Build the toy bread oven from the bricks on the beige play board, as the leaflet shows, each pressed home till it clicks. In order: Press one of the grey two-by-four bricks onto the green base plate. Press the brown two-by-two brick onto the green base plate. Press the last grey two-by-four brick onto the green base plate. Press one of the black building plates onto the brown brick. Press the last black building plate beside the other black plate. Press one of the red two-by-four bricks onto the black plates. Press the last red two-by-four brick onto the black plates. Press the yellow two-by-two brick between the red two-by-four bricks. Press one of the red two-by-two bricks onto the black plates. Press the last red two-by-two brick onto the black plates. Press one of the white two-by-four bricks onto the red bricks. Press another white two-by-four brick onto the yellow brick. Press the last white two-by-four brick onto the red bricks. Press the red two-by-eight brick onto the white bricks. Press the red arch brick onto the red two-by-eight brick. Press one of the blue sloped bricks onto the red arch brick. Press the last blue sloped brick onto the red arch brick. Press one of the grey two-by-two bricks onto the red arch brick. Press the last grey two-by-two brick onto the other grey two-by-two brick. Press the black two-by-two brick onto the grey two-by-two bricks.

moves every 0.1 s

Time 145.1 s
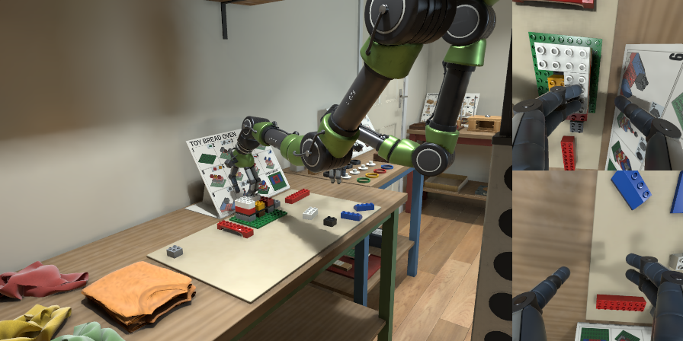C514 R575600606500600500452499413074t500454646i512545647m488545647e630569538 L486602580501600500425500566043t500531646i512471645m488471645e542551494

hold
Li500498503m500497503
Li500498503
hold
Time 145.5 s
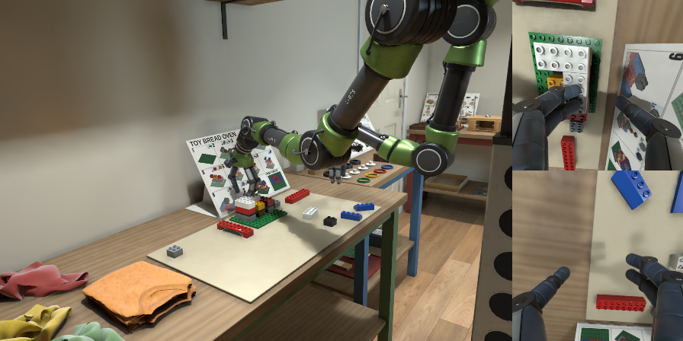C514 R574601606500600500452499413074t500454646i512545647m488545647e629569538 L486602581501600499425502566044t500531646i512470645m488470645e541550495

Li500498503
L502513496
L502501496i500498504m500497504
L502492497i500497504
L502487497
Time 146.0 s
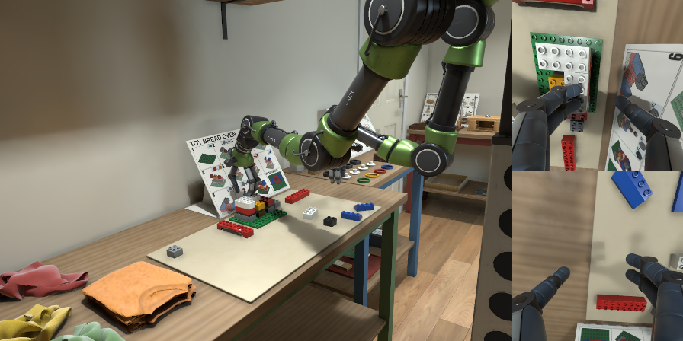C514 R574601606500600499451499413074t500454646i512545647m488545647e629569538 L486602580501600499425502566044t500531646i512470648m488470648e541551494

L502486497i500497501m500497501
Li500500499m500500499
L502493498i500502498m500502498
Li500502498m500502498
